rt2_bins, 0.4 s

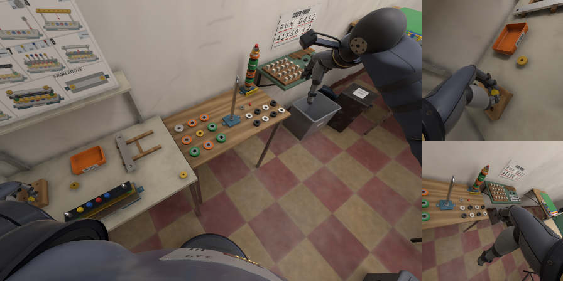R 600 -197 1188, 0 0 -100, 100 0 0, 96, tips 15 -12 123, 21 106 124, 4 106 125, -13 107 122, -28 104 102. L 184 723 864, 0 0 -100, -98 -21 0, 9, tips 15 -35 124, 24 -58 126, 7 -59 126, -10 -40 64, -21 -39 57. Base. Camera 121 14 1520, 57 10 -82, 18 -98 0

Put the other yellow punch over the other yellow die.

0 128 128 128 128 128 128 0 128 128 128 128 128 128 128 128 128 128 128 128 128 128 128 130 124 152 128 128 128 255 128 129 128 128 128 128 128 128 128 128 128 125 128 127 127 128 128 128
